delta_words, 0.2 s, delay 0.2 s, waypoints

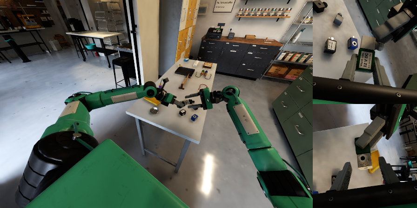R 194 409 478, -85 46 27, -34 -85 40, 55. L 143 422 469, 85 53 2, 34 -50 -80, 30. Camera 1430, 0 66 75, 100 0 0

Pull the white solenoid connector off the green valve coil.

R left 11 down 6 away 3 tipleft 1 close 7 L right 0 tipleft 1 close 10
